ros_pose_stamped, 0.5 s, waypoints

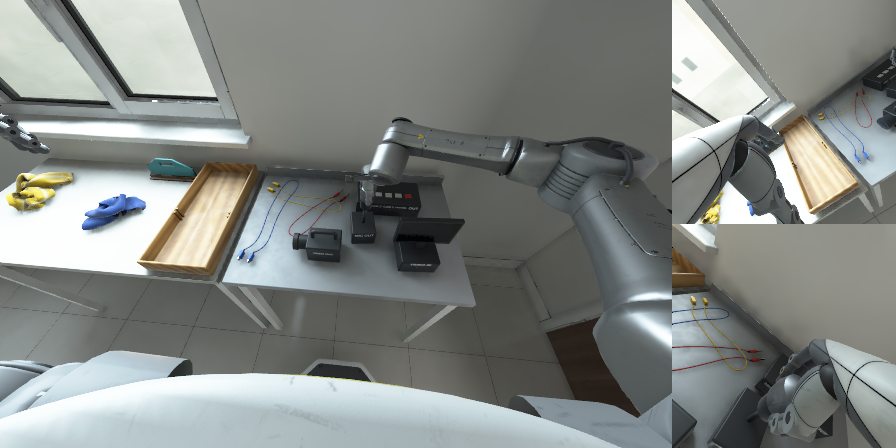R 659 -44 211, 0 0 -100, 99 11 0, 39, tips 13 19 134, 25 73 135, 7 76 135, -12 70 132. L 366 567 510, 0 0 -100, -100 0 0, 104, tips 9 10 133, 25 -112 135, 7 -113 135, -11 -113 131. Base. Head 5 52. Camera 129 9 741, 60 5 -80, 9 -100 0
right_pose: {position: {x: 0.6591, y: -0.0436, z: 0.2110}, orientation: {x: -0.668, y: -0.744, z: 0.000, w: 0.001}}
right_gripper: {position: 0.0392}
right_thumb: {thumb_x: 0.0135, thumb_y: 0.0195, thumb_z: 0.1338}
right_index: {index_x: 0.0251, index_y: 0.0735, index_z: 0.1352}
right_middle: {middle_x: 0.0066, middle_y: 0.0763, middle_z: 0.1351}
right_ring: {ring_x: -0.0116, ring_y: 0.0700, ring_z: 0.1316}
left_pose: {position: {x: 0.3656, y: 0.5673, z: 0.5102}, orientation: {x: 0.707, y: -0.707, z: 0.000, w: 0.001}}
left_gripper: {position: 0.1037}
left_thumb: {thumb_x: 0.0088, thumb_y: 0.0099, thumb_z: 0.1331}
left_index: {index_x: 0.0249, index_y: -0.1124, index_z: 0.1349}
left_middle: {middle_x: 0.0065, middle_y: -0.1126, middle_z: 0.1353}
left_ring: {ring_x: -0.0113, ring_y: -0.1132, ring_z: 0.1313}
base: {forward: 0.0000, left: 0.0000, turn_left: 0.000}
head: {pan: 0.090, tilt: 0.916}

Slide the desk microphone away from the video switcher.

right_pose: {position: {x: 0.6521, y: -0.0444, z: 0.2214}, orientation: {x: -0.669, y: -0.744, z: -0.001, w: -0.001}}
right_gripper: {position: 0.0242}
right_thumb: {thumb_x: 0.0161, thumb_y: 0.0514, thumb_z: 0.1250}
right_index: {index_x: 0.0231, index_y: 0.0535, index_z: 0.1292}
right_middle: {middle_x: 0.0059, middle_y: 0.0635, middle_z: 0.1321}
right_ring: {ring_x: -0.0116, ring_y: 0.0680, ring_z: 0.1316}
left_pose: {position: {x: 0.3662, y: 0.5675, z: 0.5100}, orientation: {x: 0.707, y: -0.707, z: 0.000, w: 0.002}}
base: {forward: -0.0007, left: 0.0000, turn_left: 0.000}
